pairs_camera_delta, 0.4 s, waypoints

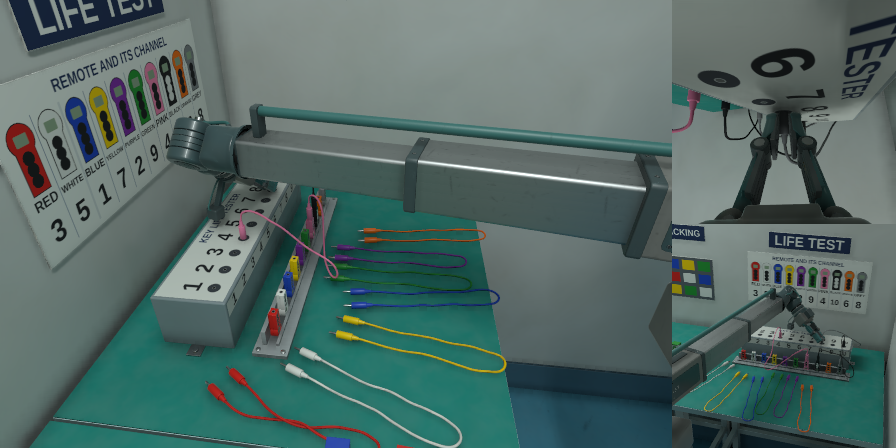R -144 -84 936, 39 20 90, -87 -23 43, 11. Base. Camera 538, -4 -85 -53

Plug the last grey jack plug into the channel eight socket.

grip=+15 | base forward=+0 left=+0 turn_left=+0.0
